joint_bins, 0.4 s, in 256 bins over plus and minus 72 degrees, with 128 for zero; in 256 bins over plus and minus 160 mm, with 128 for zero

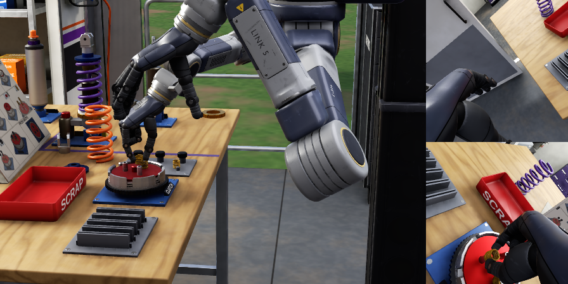R joints 48 66 -101 109 39 -61 45, 463 -89 101, 0 0 -100, 90 44 0, 6, tips 16 32 124, 15 61 125, 7 45 63, -10 43 56, -22 42 51. L joints -85 -66 143 127 86 -111 15, 305 369 328, 0 0 -100, -100 0 0, 96, tips 15 12 123, 21 -106 124, 4 -106 125, -13 -107 122, -28 -104 102. Torso joints 565. Base. Camera 61 1433 603, 14 -95 -29, -99 -15 -1

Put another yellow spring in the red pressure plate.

128 126 126 126 126 130 128 0 128 128 128 128 128 128 128 128 128 128 128 128 128 128 128 128 128 128 128 128 128 128 255 128 128 128 128 128 128 128 128 128 128 128 128 128 128 128 128 128 128 128
